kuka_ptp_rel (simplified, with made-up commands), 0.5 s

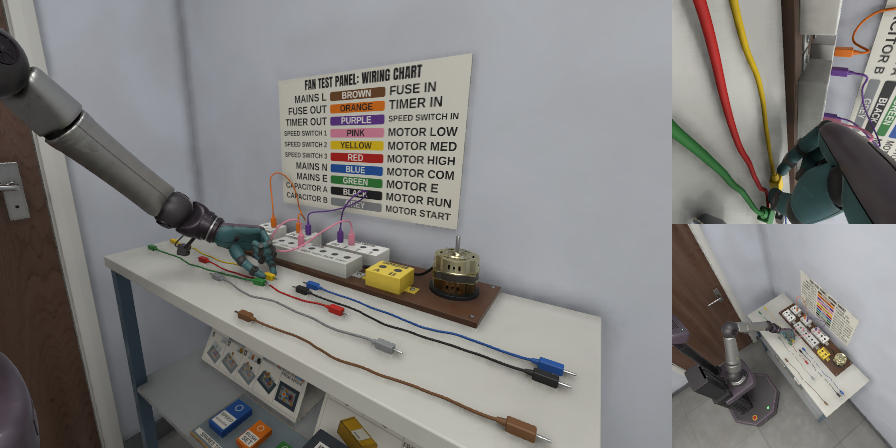R joints -40 33 -24 106 -73 44 62, 562 -5 13, -1 -79 -62, 100 -2 0, 6, tips 15 32 124, 16 62 125, 7 43 74, -10 40 66, -22 39 60. Torso joints 536. Base. Camera 107 -543 302, 77 59 -25, 60 -80 0

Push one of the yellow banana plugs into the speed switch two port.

GRIP(0.0)
SET_thumb({thumb_x -0.5, thumb_y 3.2, thumb_z 0.2})
SET_index({index_x 0.1, index_y -4.8, index_z 0.1})
